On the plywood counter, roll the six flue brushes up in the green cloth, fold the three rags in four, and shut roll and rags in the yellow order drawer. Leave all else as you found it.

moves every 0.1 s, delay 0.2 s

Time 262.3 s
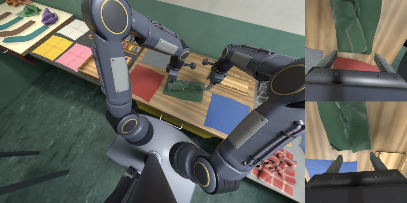C567 R590639345500600500526500596076e579541278 L533639350500600500473500404105e476535321 E530566

hold
hold
L499500499500502499460
L498500499501504498460
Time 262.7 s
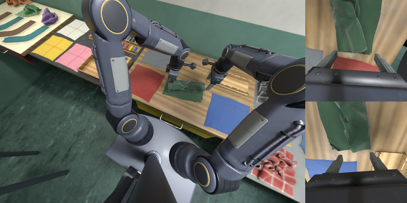C567 R590639345500600500526500596076e579541278 L533639350500600500473500404105e476535321 E530566

L497501499501506496460
L497501499502508494500
L496501499502511493500
L495501499503513492460
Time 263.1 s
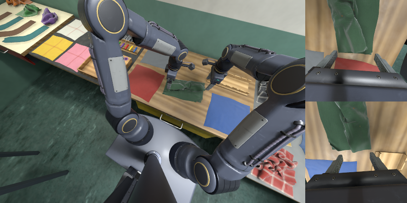C567 R590639345500600500526500596076e579541278 L532640350505600502465503406093e473534320 E530566

L494502498503514491460
L494502498503515490461
L495502498502515490500
L495502498502515491500
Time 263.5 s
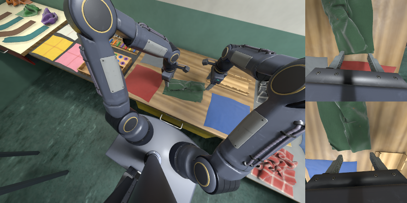C567 R590639345500600500526500596076e579541278 L530641350518598504448513415064e465534319 E530566

L495502498503515491500
L494502497503515490500
L494501497503515490500
L494501498503515491500
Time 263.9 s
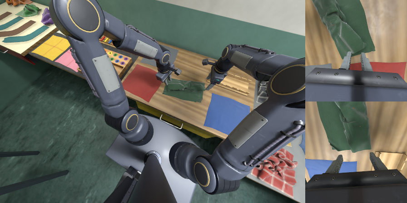C567 R590639345500600500526500596076e579541278 L528642349532595502434524429026e458535319 E530566

L495502497502515491500
L495502497502515490500
L495502497502516490500
L495502496503515491500
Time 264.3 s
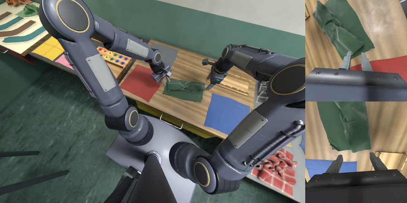C567 R590639345500600500526500596076e579541278 L526643348545589497424536445026e450537320 E530566

L496502496503515491500
L497502496503515490500
L497502497503515490500
L497502497503515490500
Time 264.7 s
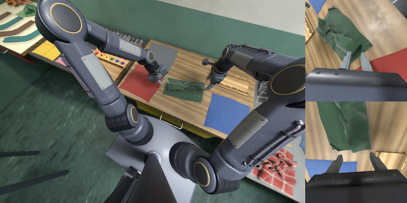C567 R590639345500600500526500596076e579541278 L524644347555583489420548464026e442542324 E530566

L496504497505513489500
L496506497507512488500e469528512
L497508496508511488500e465534512
L499508497508510488500e466539511
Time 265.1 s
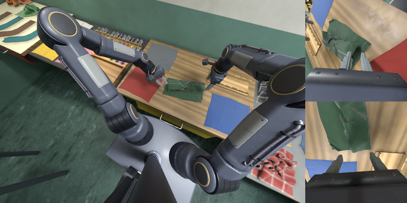C567 R590639345500600500526500596076e579541278 L522646346564575483423562484026e432551328 E530566

L500508497508510488500e468542510
L501507497508510488500e470544509
L502506497508510488500e473546507
L503506497507509490500e478546506
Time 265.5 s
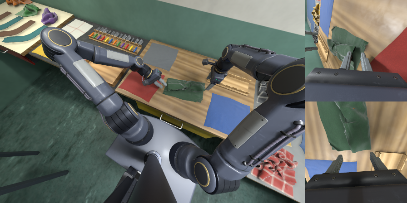C567 R590639345500600500526500596076e579541278 L522650345574565481435576503026e418568332 E530566

L506506496505506492500e485538506
L509506495503504495500e495526508
L509504495e502515508
L508502496e502508506
